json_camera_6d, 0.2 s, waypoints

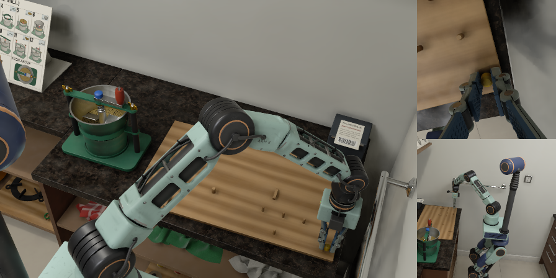R 321 279 1364, -2 71 71, 94 25 -23, 16. Base. Camera 2013, 2 -71 -71
{"arm": {"position": [0.321, 0.279, 1.364], "rotation": [0.339, -0.660, 0.670, 0.941, 0.250, -0.230], "gripper": 0.016}, "base": [0.000, 0.000, 0.000]}

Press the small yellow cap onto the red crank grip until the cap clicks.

{"arm": {"position": [0.267, 0.222, 1.356], "rotation": [0.339, -0.660, 0.671, 0.941, 0.249, -0.230], "gripper": 0.000}, "base": [0.000, 0.000, 0.000]}
